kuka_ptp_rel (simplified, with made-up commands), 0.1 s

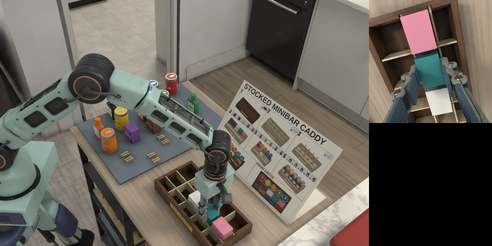R joints -3 47 -7 80 6 54 46, 614 -15 956, -1 0 -100, -79 -62 1, 36. Torso joints 418. Base. Camera 541 -671 1909, -1 74 -67, 100 4 2

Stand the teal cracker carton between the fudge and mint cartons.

GRIP(54.0)
